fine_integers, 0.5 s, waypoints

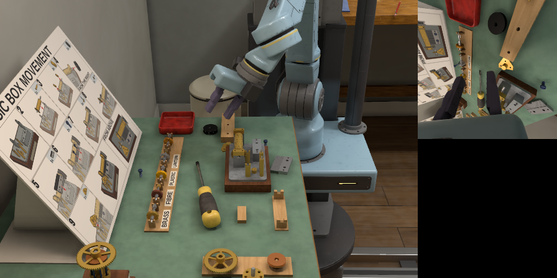R 423 -200 81, 11 -53 -84, -37 76 -53, 39. Base. Camera 1441 -172 641, -85 -6 -52, -5 100 -4
42268,-19989,8137,6207,-29471,8936,3921,0,0,0

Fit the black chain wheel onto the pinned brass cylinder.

40021,-21693,6390,-7513,-32777,7597,3921,-1,-27,0
